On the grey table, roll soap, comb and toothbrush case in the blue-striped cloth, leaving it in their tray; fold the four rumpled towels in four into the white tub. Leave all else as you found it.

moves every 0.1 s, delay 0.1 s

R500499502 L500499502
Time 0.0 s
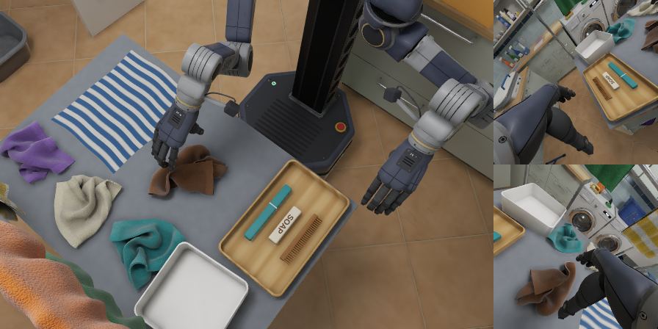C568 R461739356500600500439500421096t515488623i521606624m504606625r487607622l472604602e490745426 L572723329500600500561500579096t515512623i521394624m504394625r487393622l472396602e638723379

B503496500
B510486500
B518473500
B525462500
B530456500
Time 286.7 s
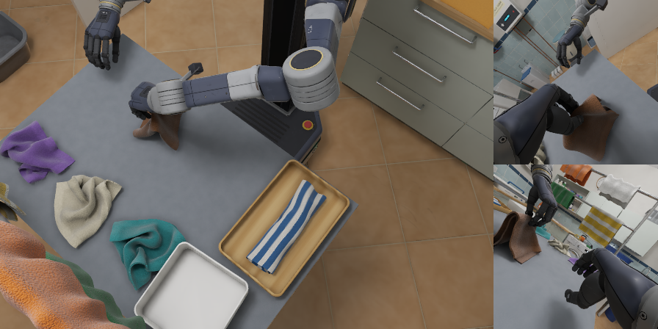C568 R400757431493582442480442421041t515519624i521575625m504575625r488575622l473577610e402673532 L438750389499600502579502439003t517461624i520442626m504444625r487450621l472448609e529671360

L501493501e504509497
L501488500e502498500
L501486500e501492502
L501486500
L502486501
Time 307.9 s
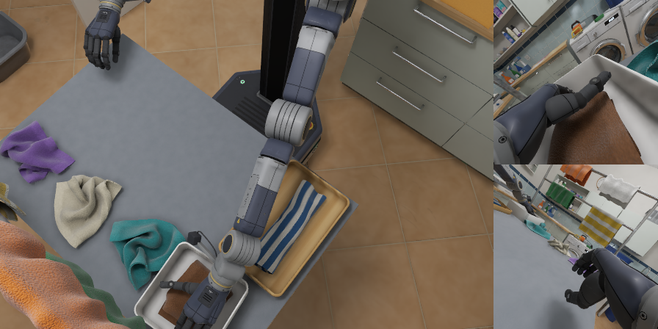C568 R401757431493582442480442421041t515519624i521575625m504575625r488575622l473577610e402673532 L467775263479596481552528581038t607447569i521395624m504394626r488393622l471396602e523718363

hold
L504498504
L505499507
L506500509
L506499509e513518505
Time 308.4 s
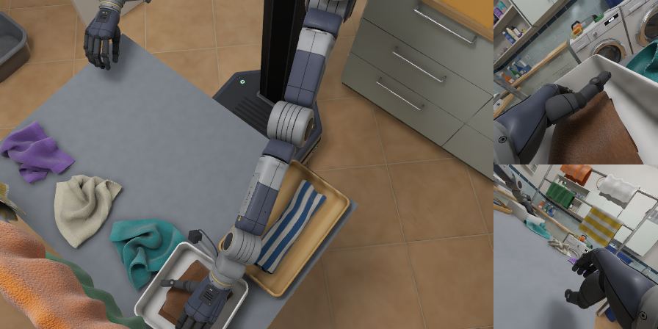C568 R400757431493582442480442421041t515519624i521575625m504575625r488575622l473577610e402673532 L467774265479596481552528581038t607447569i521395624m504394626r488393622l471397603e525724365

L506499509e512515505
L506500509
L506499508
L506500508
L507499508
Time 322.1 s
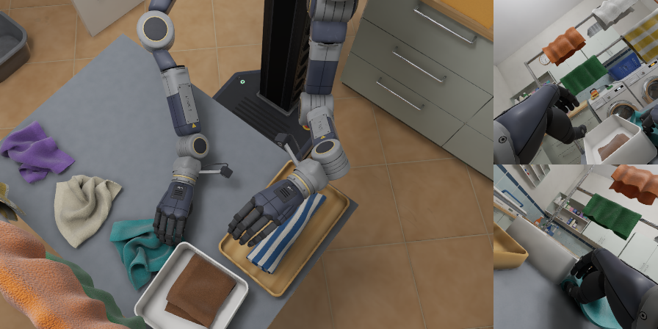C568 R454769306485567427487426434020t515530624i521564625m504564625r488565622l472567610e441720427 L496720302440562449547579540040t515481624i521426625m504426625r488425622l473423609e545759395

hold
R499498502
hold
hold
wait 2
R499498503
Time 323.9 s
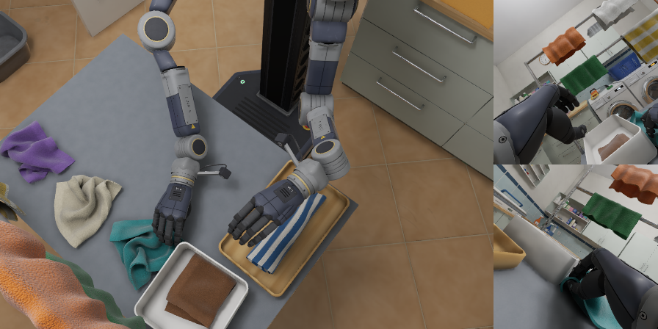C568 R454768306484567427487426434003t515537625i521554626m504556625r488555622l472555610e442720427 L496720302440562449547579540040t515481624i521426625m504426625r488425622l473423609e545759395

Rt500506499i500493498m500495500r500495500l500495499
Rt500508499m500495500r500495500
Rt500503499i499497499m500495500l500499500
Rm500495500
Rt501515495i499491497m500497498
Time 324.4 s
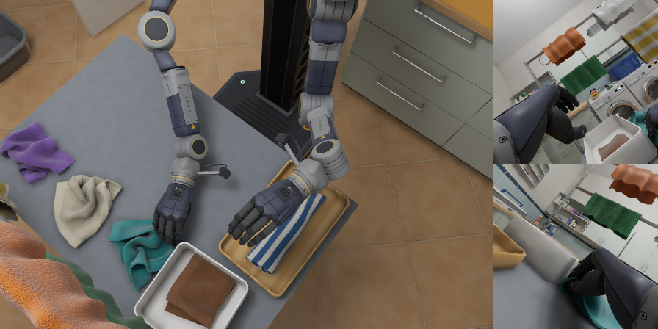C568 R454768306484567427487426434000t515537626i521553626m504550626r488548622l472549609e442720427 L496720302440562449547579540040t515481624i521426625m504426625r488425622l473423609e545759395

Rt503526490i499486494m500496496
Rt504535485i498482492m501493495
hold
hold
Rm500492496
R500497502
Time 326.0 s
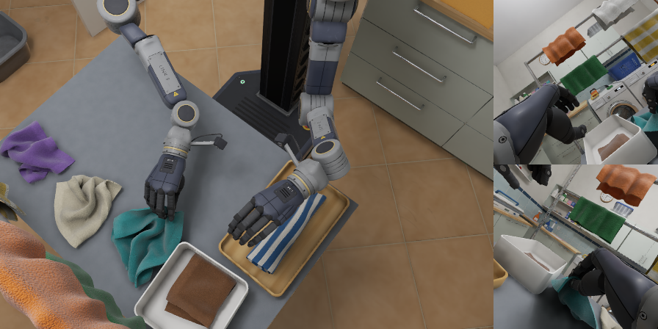C568 R452748319490574434478433429000t515540625i521552626m504551625r488547622l472549609e421707433 L496720302440562450547579540040t515481624i521426625m504426625r488425622l473423609e545759395

R493471525504499491500
R493471525504499490500
R493472526504500490500
R493473527504500490500e480477520
R493475529504501489500e482477522 Le501500499
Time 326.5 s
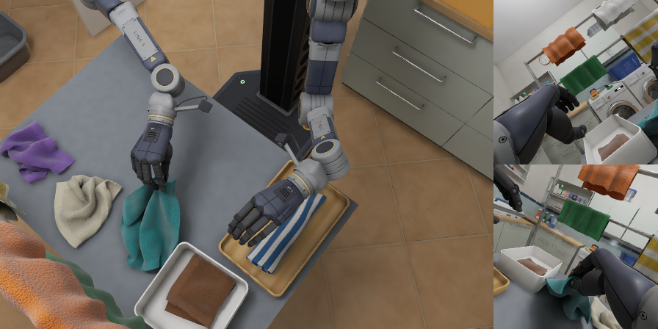C568 R449733333504580440468444424000t515540625i521552626m504551625r488547622l472549609e408696443 L496720302440562450547579540040t515481624i521426625m504426625r488425622l473423609e545759395

R493477530503502488500e482481525
R493478531503502487500
R492479531503502487500
R492480532503503487500
R493481532503503487500e487486530
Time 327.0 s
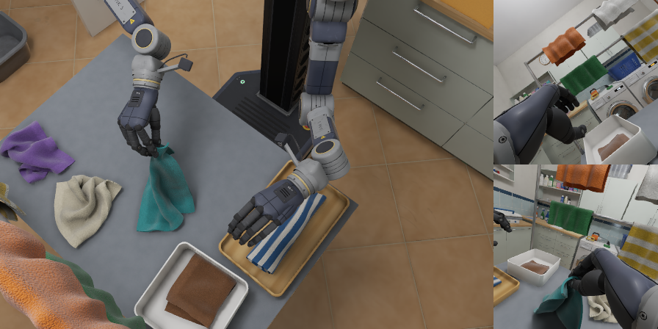C568 R445721349520580444453458422000t515540625i521552626m504551625r488547622l472549609e398686457 L496720302440562450547579540040t515481624i521426625m504426625r488425622l473423609e546759395

R494481531503503487500
R494483530503503488500
R495486525502502490500
R496489518501501493500
R498494509
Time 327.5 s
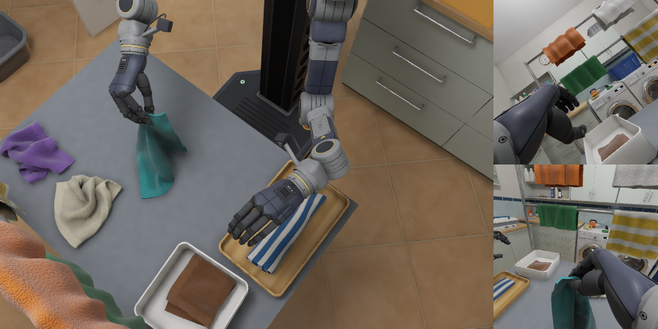C568 R443713364535577446442472424000t515540625i521552626m504551625r488547622l472549609e392681473 L496720302440562449547579540040t515481624i521426625m504426625r488425622l473423609e546759395

hold
hold
hold
hold
hold
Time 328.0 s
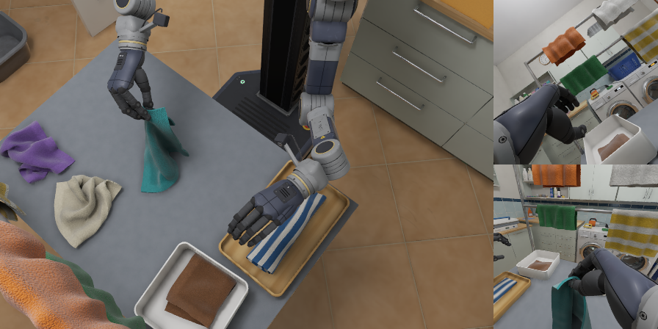C568 R442712365536576446441474423000t515540625i521552626m504551625r488547622l472549609e391680475 L496720302440562449547579540040t515481624i521426625m504426625r488425622l473423609e546759395

R501500501
hold
hold
hold
hold
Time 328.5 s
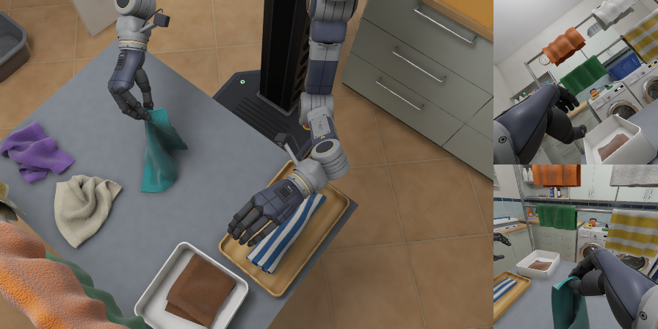C568 R442712365536576446441474423000t515540625i521552626m504551625r488547622l472549609e391681475 L496720302440562449547579540040t515481624i521426625m504426625r488425622l473423609e546759395

hold
hold
hold
hold
hold
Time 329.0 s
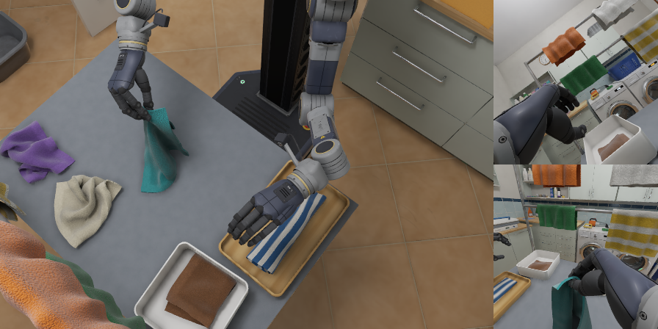C568 R442712365536576446441474423000t515540625i521552626m504551625r488547622l472549609e391681475 L496720302440562449547579540040t515481624i521426625m504426625r488425622l473423609e546759395

hold
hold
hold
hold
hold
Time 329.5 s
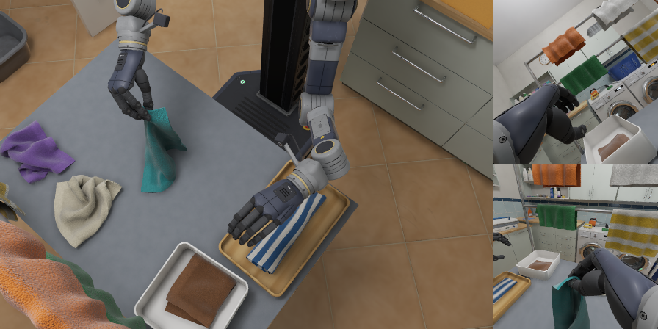C568 R442712365536576446441474423000t515540625i521552626m504551625r488547622l472549609e391681475 L496720302440562449547579540040t515481624i521426625m504426625r488425622l473423609e546759395

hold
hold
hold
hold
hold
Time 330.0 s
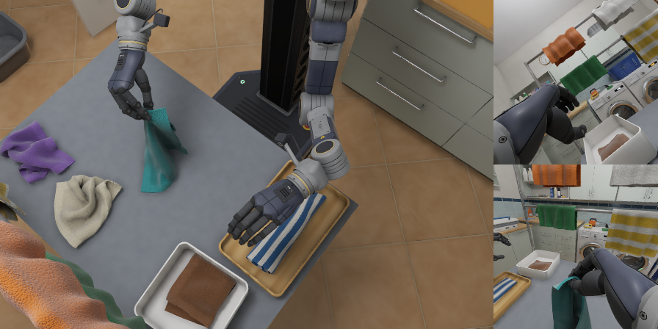C568 R442712365536576446441474423000t515540625i521552626m504551625r488547622l472549609e391681475 L496720302440562449547579540040t515481624i521426625m504426625r488425622l473423609e546759395

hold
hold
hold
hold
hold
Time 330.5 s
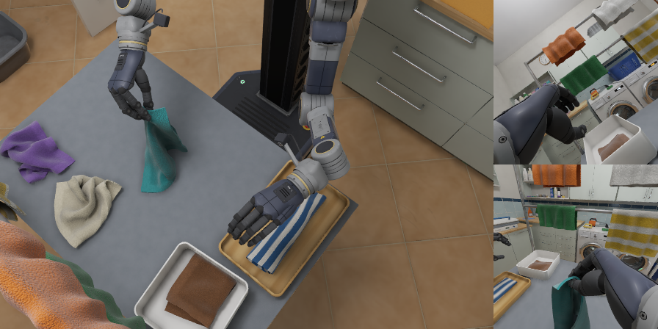C568 R442712365536576446441474423000t515540625i521552626m504551625r488547622l472549609e391681475 L496720302440562449547579540040t515481624i521426625m504426625r488425622l473423609e546759395

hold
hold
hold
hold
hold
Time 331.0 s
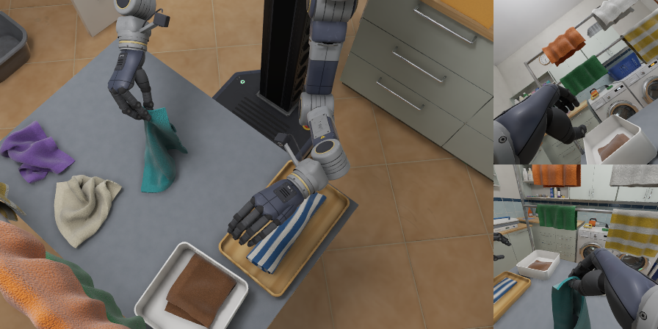C568 R442712365536576446441474423000t515540625i521552626m504551625r488547622l472549609e391681475 L496720302440562449547579540040t515481624i521426625m504426625r488425622l473423609e546759395

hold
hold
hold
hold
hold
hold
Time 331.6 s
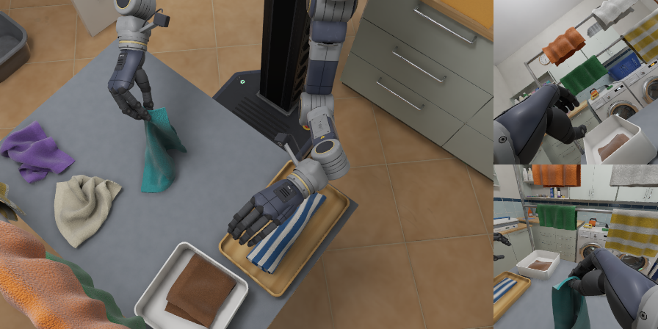C568 R442712365536576446441474423000t515540625i521552626m504551625r488547622l472549609e391681475 L496720302440562449547579540040t515481624i521426625m504426625r488425622l473423609e546759395

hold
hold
L499496501499500500500
L497489502497500501500
L493480504495501503500e502497495
L489470507492502504500e505496492
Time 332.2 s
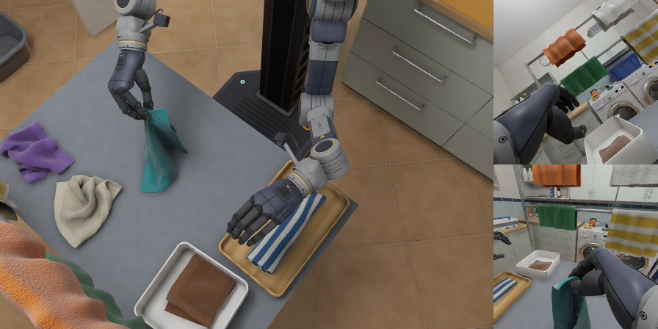C568 R442712365536576446441474423000t515540625i521552626m504551625r488547622l472549609e391681475 L495718302439560448547580538040t515481624i521426625m504426625r488425622l473423609e545758394

L487460510490503505500e506494489
L483452514488504507500e506492487
L480446519486505508500e508490485
L478443527485507509500e511488483
L477442534485509510500e513486482
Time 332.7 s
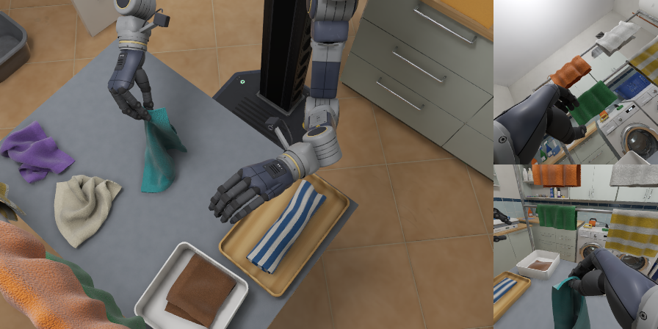C568 R442712365536576446441473423000t515540625i521552626m504551625r488547622l472549609e391681475 L486695308430543442540590518040t515481624i521426625m504426625r488425622l473423609e549755388

L475443541486510510500e515484481
L474447549487511510500e517482480
L475454555488513510500e519480481
L476463558491515509500e521478482
L477474559494516507500e522475483
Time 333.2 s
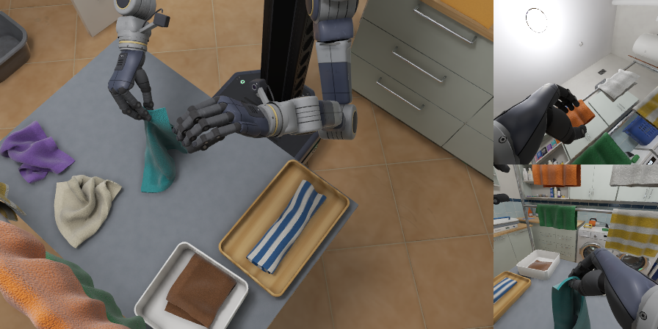C568 R442712365536576446441474423000t515540625i521552626m504551625r488547622l472549609e391681475 L472665331414515450523597488040t515481624i521426625m504426625r488425622l473423609e558745378

L479483559497516506500e523473484
L481490559501517505500e523470484
L482497559506518504500e521466485
L485504553511517502500e518466487
L488513543515514500500
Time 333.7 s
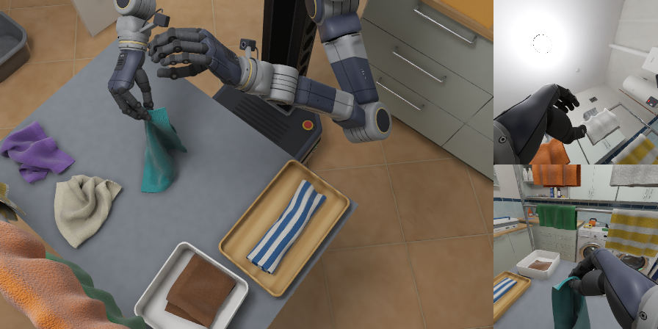C568 R442712365536576446441474423000t515540625i521552626m504551625r488547622l472549609e391681475 L460657364402504479508598482040t515481624i521426625m504426625r488425622l473423609e572729369

L491521532517510498500
L494528521519506495500e516463494
L497534511521503493500e517461496
L501538502521499491500e515463499
L504540495519495490500e514464500
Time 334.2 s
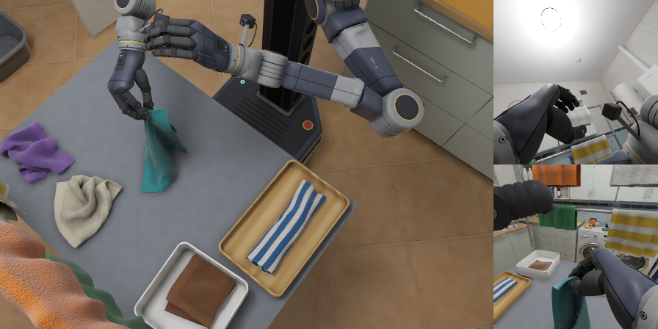C568 R442712365536576446441474423000t515540625i521552626m504551625r488547622l472549609e391681475 L455670379401513498512598515040t515481624i521426625m504426625r488425622l473423609e582709365

L508541490518492490500e510467502
L511539487516490490500e509468502
Re500497501 L514536486514490491500e507472502
L515533486511490491500e507475504
L515527488509491492500e504479504
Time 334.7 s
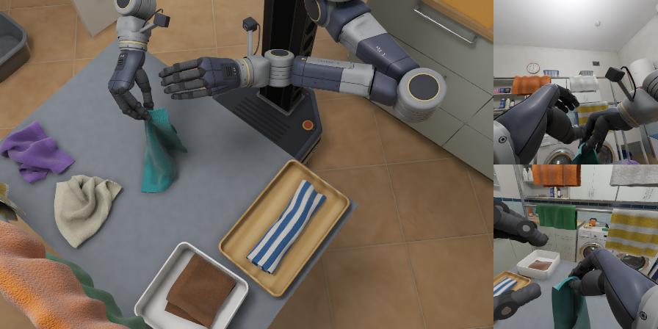C568 R443712365536576446441474423000t515540625i521552626m504551625r488547622l472549609e392680475 L460692373405531491523584549040t515481624i521426625m504426625r488425622l473423609e588693367

L513522491507492494500e502484502
L510515494505494495500e500489502
L506509496503496497500e499494501
L503503499
hold
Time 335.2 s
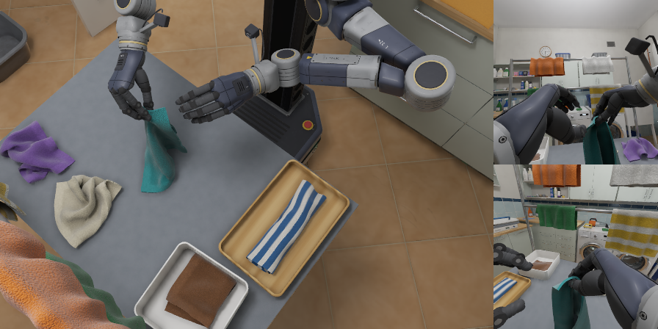C568 R443712365536576446441474423000t515540625i521552626m504551625r488547622l472549609e392680475 L466704367411542483523575562040t515481624i521426625m504426625r488425622l473423609e590685368

L500499502
hold
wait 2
L492503500t500496500i500504500m500505500r500506500l500505500
L485506499
L481508498t500496500i500504500m500505500l500505500
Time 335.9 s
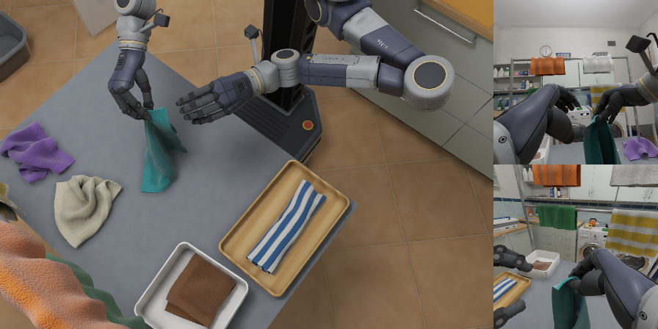C568 R443712365536576446441473423000t515540625i521552626m504551625r488547622l472549609e392680475 L465705367411542483523575562038t515480624i521426625m504427625r488427622l473424609e588686367

L481508498t500501500i500500501m499500500e476506486
L484507499t501492498i500504499m500502499l500501500
L487506499t500498500i500502500m500501500
L488506499t500493499i500505499m500502500
L489504499t501485496i500510498m500505499
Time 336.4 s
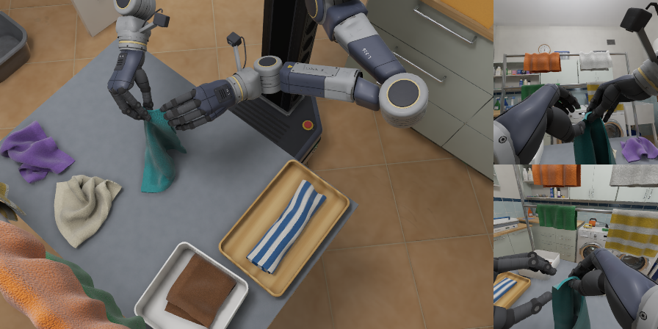C568 R442712365536576446441473423000t515540625i521552626m504551625r488547622l472549609e392680475 L456709366411542483523575562026t516473623i521432625m504432625r488431622l473429609e577691361

L490504499t500498500i500502500m500501500r500504500l500504500
L491504499t499507502i500496501m500498501r500500499l499500500
L494502500m500497501r500499500l500499500
hold
hold
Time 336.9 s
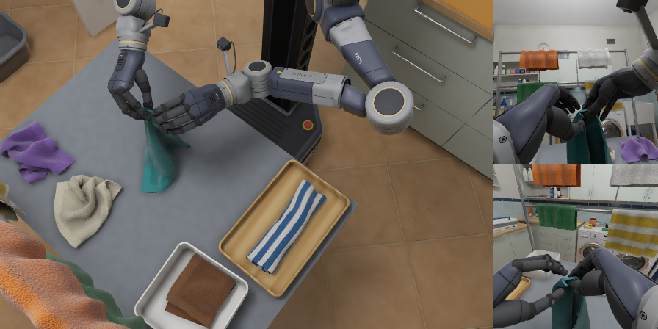C568 R442712365536576446441474423000t515540625i521552626m504551625r488547622l472549609e392680475 L451711365411542483523575562025t515473624i521433625m504432625r488432621l472430609e571694359

hold
hold
hold
hold
hold
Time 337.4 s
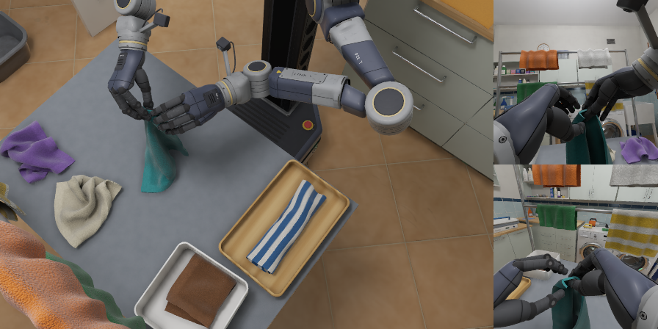C568 R442712365536576446441473423000t515540625i521552626m504551625r488547622l472549609e392680475 L451711365411542483523575562028t514475624i521432625m504432625r488431622l473429609e571694359

hold
hold
hold
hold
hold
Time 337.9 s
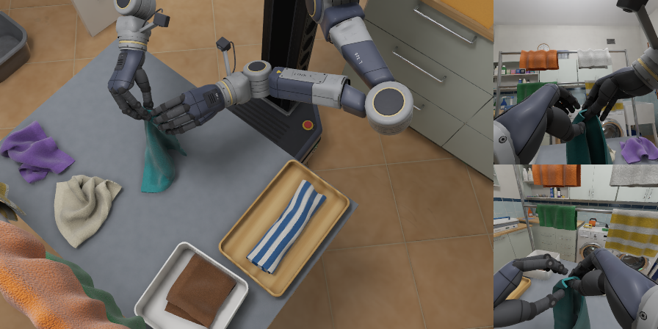C568 R442712365536576446441474423000t515540625i521552626m504551625r488547622l472549609e392680475 L451711365411542483523575562028t514475624i521432625m504432625r488431622l473429609e571694359

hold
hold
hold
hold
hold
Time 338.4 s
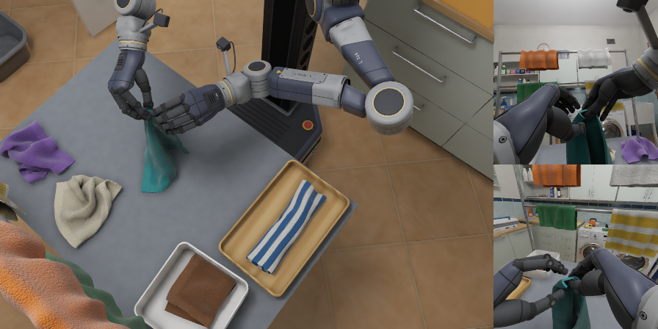C568 R442712365536576446441474423000t515540625i521552626m504551625r488547622l472549609e392680475 L451711365411542483523575562028t514475624i521432625m504432625r488431622l473429609e571694359

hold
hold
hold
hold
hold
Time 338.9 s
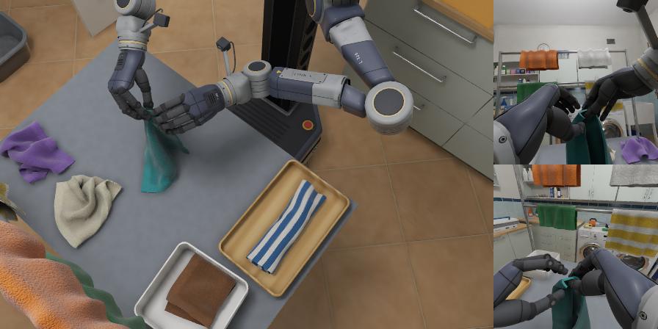C568 R442712365536576446441474423000t515540625i521552626m504551625r488547622l472549609e392680475 L451711365411542483523575562028t514475624i521432625m504432625r488431622l473429609e571694359

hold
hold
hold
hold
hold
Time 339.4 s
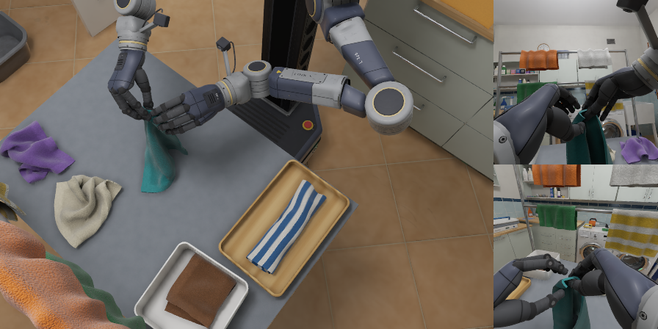C568 R442712365536576446441474423000t515540625i521552626m504551625r488547622l472549609e392680475 L451711365411542483523575562028t514475624i521432625m504432625r488431622l473429609e571694359

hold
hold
L499500499
L497501496
L496501495e497497498
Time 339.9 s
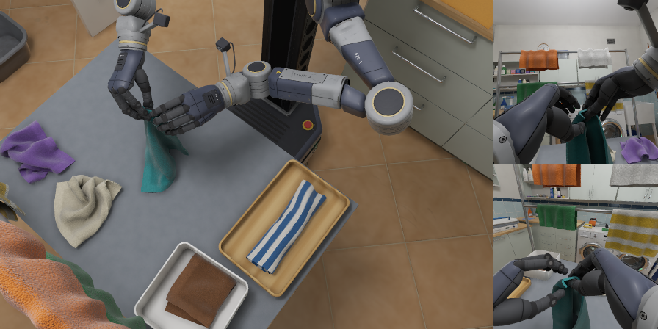C568 R442712365536576446441473423000t515540625i521552626m504551625r488547622l472549609e392680475 L450711364411542483523575562028t514475624i521432625m504432625r488431622l473429609e571694359

L497500495
L498498495
L499496497
L501494500
L502493503
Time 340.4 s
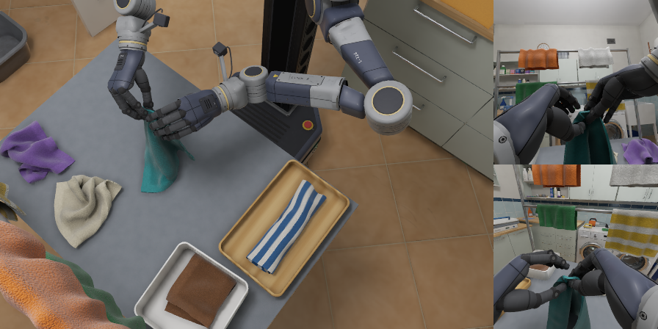C568 R442712365536576446441474423000t515540625i521552626m504551625r488547622l472549609e392680475 L449711361411542483523575562028t514475624i521432625m504432625r488431622l473429609e571693358

L503493505
L503494505
hold
hold
L501499501
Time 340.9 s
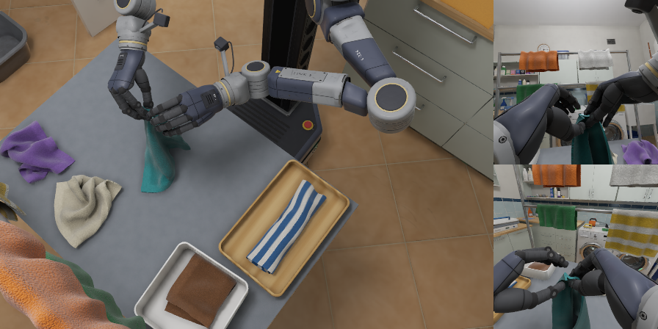C568 R442712365536576446441474423000t515540625i521552626m504551625r488547622l472549609e392680475 L450708362411542483523575562028t514475624i521432625m504432625r488431622l473429609e571691359

hold
hold
hold
hold
hold
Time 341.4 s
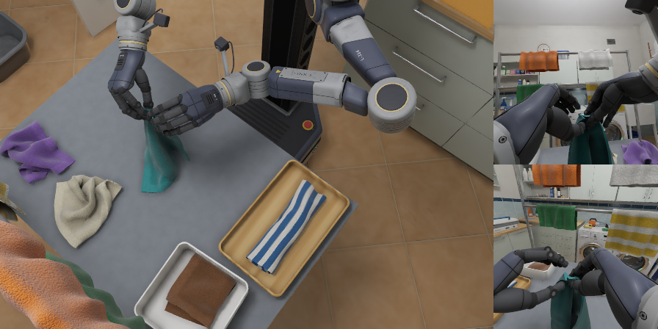C568 R442712365536576446441474423000t515540625i521552626m504551625r488547622l472549609e392680475 L450708362411542483523575562028t514475624i521432625m504432625r488431622l473429609e572691359

hold
hold
hold
hold
hold
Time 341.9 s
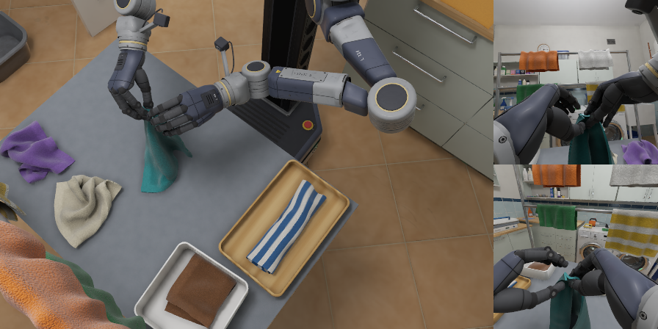C568 R442712365536576446441474423000t515540625i521552626m504551625r488547622l472549609e392680475 L450708362411542483523575562028t514475624i521432625m504432625r488431622l473429609e572691359

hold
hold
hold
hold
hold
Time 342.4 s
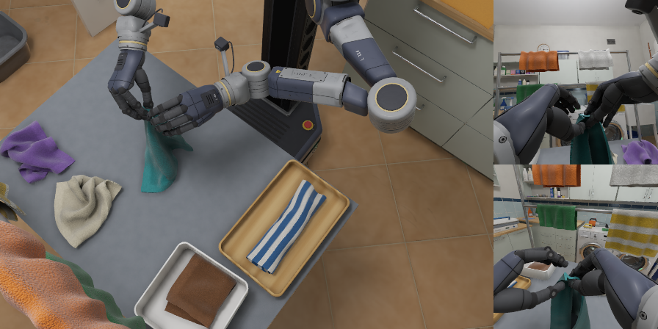C568 R442712365536576446441474423000t515540625i521552626m504551625r488547622l472549609e392680475 L450708362411542483523575562028t514475624i521432625m504432625r488431622l473429609e572691359

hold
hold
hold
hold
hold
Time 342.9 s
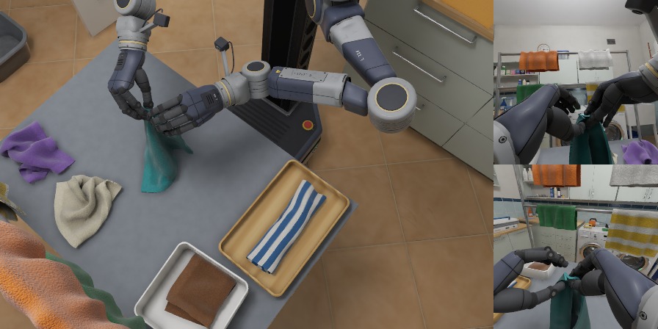C568 R442712365536576446441474423000t515540625i521552626m504551625r488547622l472549609e392680475 L450708362411542483523575562028t514475624i521432625m504432625r488431622l473429609e572691359

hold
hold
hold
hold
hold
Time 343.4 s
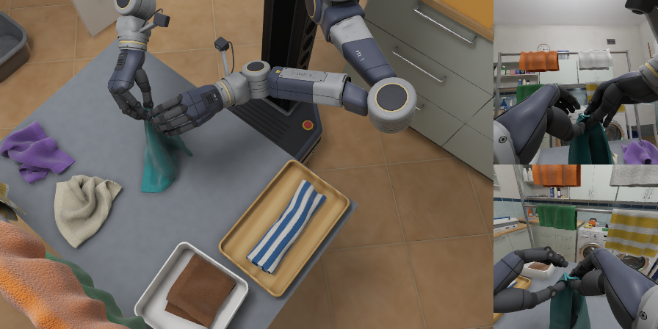C568 R442712365536576446441474423000t515540625i521552626m504551625r488547622l472549609e392680475 L450708362411542483523575562028t514475624i521432625m504432625r488431622l473429609e572691359

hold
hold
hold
L504500504
L507499506
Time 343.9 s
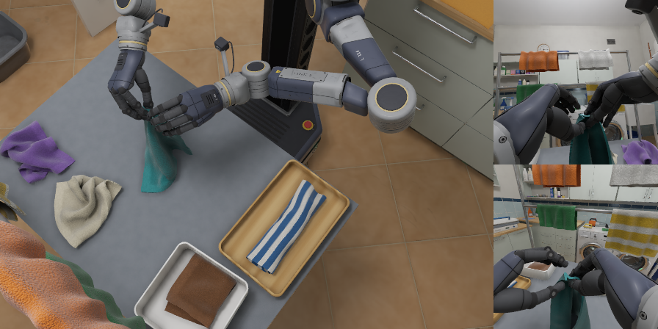C568 R442712365536576446441474423000t515540625i521552626m504551625r488547622l472549609e392680475 L450708362411542483523575562028t514475624i521432625m504432625r488431622l473429609e572691359

L509499507e505497502
L509499507
L508500507
L508501506
L506504505
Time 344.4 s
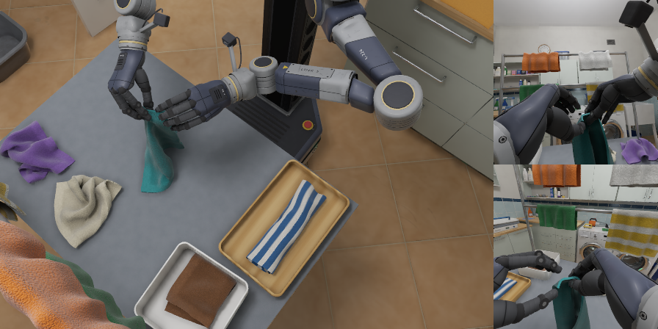C568 R442712365536576446441474423000t515540625i521552626m504551625r488547622l472549609e392680475 L454708366411542483523575562028t514475624i521432625m504432625r488431622l473429609e575690360

L504506505
L503508505
L503508504
hold
hold
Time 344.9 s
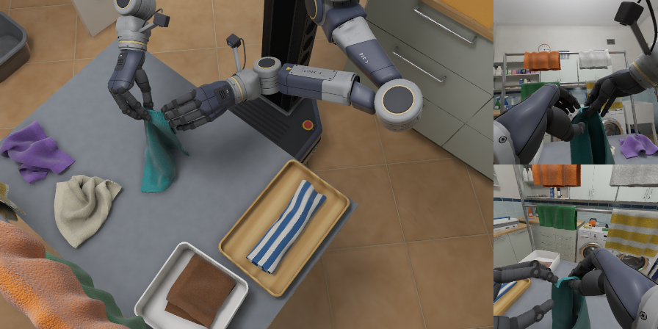C568 R442712365536576446441474423000t515540625i521552626m504551625r488547622l472549609e392680475 L456712367411542483523575562028t514475624i521432625m504432625r488431622l473429609e577694361

L500500502
hold
hold
hold
hold
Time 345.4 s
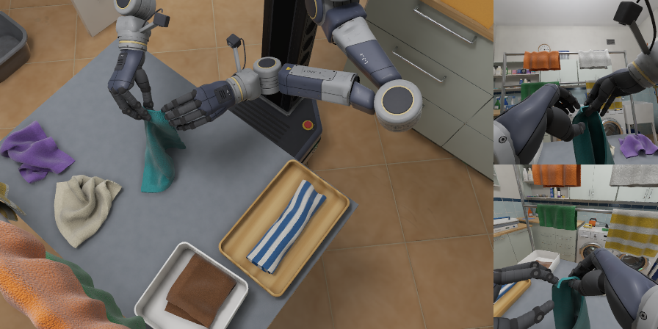C568 R442712365536576446441474423000t515540625i521552626m504551625r488547622l472549609e392680475 L456712368411542483523575562028t514475624i521432625m504432625r488431622l473429609e577695361

hold
hold
hold
hold
hold
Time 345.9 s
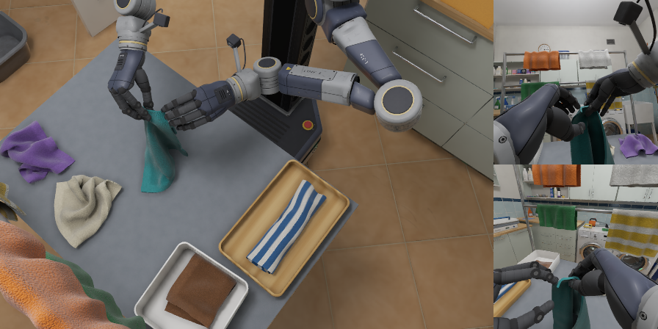C568 R442712365536576446441474423000t515540625i521552626m504551625r488547622l472549609e392680475 L456712368411542483523575562028t514475624i521432625m504432625r488431622l473429609e577695361

hold
hold
hold
hold
hold
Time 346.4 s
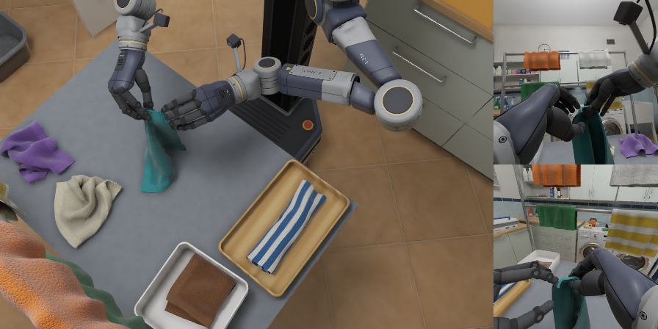C568 R442712365536576446441474423000t515540625i521552626m504551625r488547622l472549609e392680475 L456712368411542483523575562028t514475624i521432625m504432625r488431622l473429609e577695361

hold
hold
hold
hold
hold
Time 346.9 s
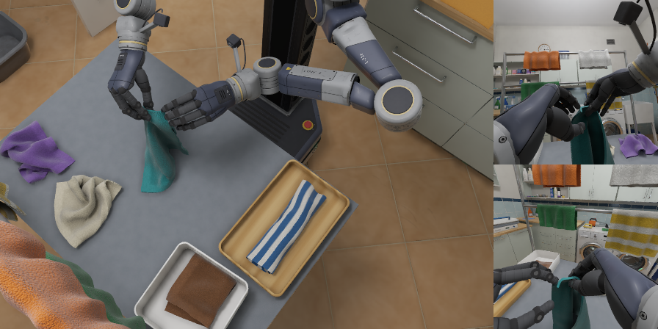C568 R442712365536576446441474423000t515540625i521552626m504551625r488547622l472549609e392680475 L456712368411542483523575562028t514475624i521432625m504432625r488431622l473429609e577695361

L498499501t501503500i500496500m500496500r500496500l500496500
L495498500t501511500i500489500m500489500r500489500l500490500e491496497
L494498500
L493499499t500507500l500493500
L493499498
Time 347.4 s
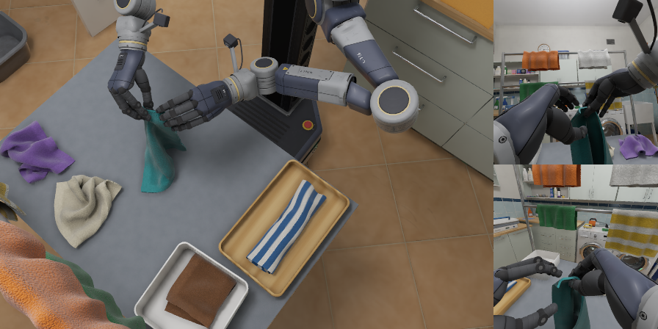C568 R442712365536576446441473423000t515540625i521552626m504551625r488547622l472549609e392680475 L454712367411542483523575562047t515484624i521422625m504422625r488421622l472420609e574694360

L494499497i500499500l500499500
L494499496
L494499495
L494499494
L494498493
